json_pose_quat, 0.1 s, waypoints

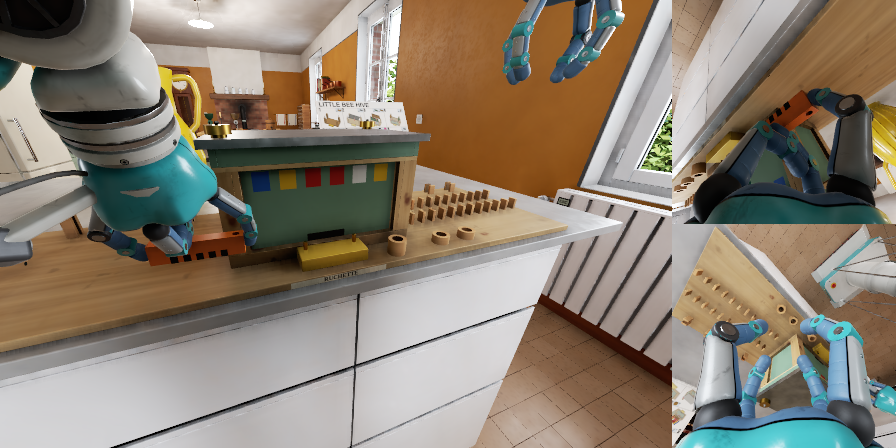R 431 -383 261, 0 0 -100, -4 100 0, 50, tips 0 -32 123, 32 0 123, 0 31 123, -32 0 123. L 426 55 83, 48 2 -87, -4 100 1, 86, tips 0 41 123, -17 0 77, 0 -58 124, 11 0 97. Base. Head -17 24. Camera 165 -27 208, 87 -27 -41, -30 -96 0
{"right": {"position": [0.431, -0.383, 0.261], "rotation": [0.002, -0.022, 1.000, 0.002], "gripper": 0.050, "thumb": [0.000, -0.032, 0.123], "index": [0.032, 0.000, 0.123], "middle": [0.000, 0.031, 0.123], "ring": [-0.032, 0.000, 0.123]}, "left": {"position": [0.426, 0.055, 0.083], "rotation": [0.251, -0.017, 0.968, 0.008], "gripper": 0.086, "thumb": [0.000, 0.041, 0.123], "index": [-0.017, 0.000, 0.077], "middle": [0.000, -0.058, 0.124], "ring": [0.011, 0.000, 0.097]}, "base": [0.000, 0.000, 0.000], "head": [-0.300, 0.419]}

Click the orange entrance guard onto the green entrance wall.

{"right": {"position": [0.430, -0.383, 0.261], "rotation": [0.002, -0.020, 1.000, 0.002], "middle": [0.000, 0.032, 0.123]}, "left": {"position": [0.432, -0.001, 0.080], "rotation": [0.255, -0.022, 0.967, 0.010], "gripper": 0.072, "thumb": [0.000, 0.022, 0.119], "index": [-0.018, 0.000, 0.079], "middle": [0.000, -0.034, 0.124], "ring": [0.018, 0.000, 0.086]}, "base": [0.000, 0.000, 0.001], "head": [-0.298, 0.419]}
